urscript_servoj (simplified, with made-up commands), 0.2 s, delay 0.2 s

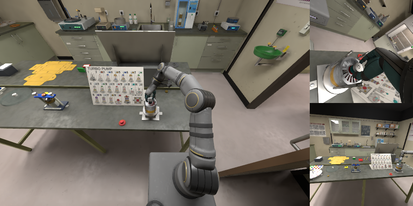R joints 8 49 37 62 11 87 -108, 485 192 166, -3 5 -100, -60 80 6, 20, tips 13 17 104, 12 62 105, 5 37 62. Torso joints 570. Base. Head 0 50. Camera 17 159 688, 64 0 -77, 0 -100 0
servoj([0.1450, 0.8614, 0.6465, 1.0835, 0.1977, 1.5196, -1.8883])
rq_move(193)
set_thumb([0.013, 0.017, 0.104])
set_index([0.012, 0.062, 0.105])
set_middle([0.005, 0.037, 0.062])
set_torso([0.570])
set_base([0.000, 0.000, 0.0000])
set_head([0.0013, 0.8724])

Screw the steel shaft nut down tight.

servoj([0.0261, 1.0012, 0.6479, 0.8280, 0.0785, 1.7726, -2.0430])
rq_move(192)
set_index([0.012, 0.061, 0.105])
set_base([0.000, 0.000, 0.0001])
